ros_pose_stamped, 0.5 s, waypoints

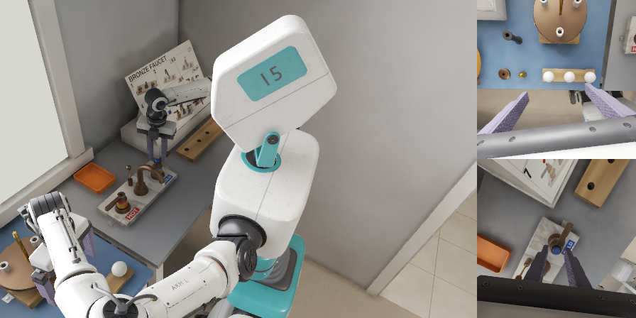R 476 -216 123, 0 -1 -100, -98 -19 0, 36. L 404 339 231, 0 0 -100, 0 -100 0, 128. Base. Camera -2 649 1087, 14 -71 -69, -94 -32 14
right_pose: {position: {x: 0.4759, y: -0.2157, z: 0.1233}, orientation: {x: 0.770, y: -0.638, z: 0.002, w: 0.002}}
right_gripper: {position: 0.0364}
left_pose: {position: {x: 0.4044, y: 0.3385, z: 0.2308}, orientation: {x: -1.000, y: 0.000, z: 0.000, w: 0.000}}
left_gripper: {position: 0.1280}
base: {forward: 0.0000, left: 0.0000, turn_left: 0.000}

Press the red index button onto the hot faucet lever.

right_pose: {position: {x: 0.4503, y: -0.3708, z: 0.1260}, orientation: {x: 0.770, y: -0.638, z: 0.002, w: 0.002}}
left_pose: {position: {x: 0.4044, y: 0.3384, z: 0.2309}, orientation: {x: -1.000, y: 0.000, z: 0.000, w: 0.000}}
base: {forward: -0.0001, left: 0.0000, turn_left: 0.000}
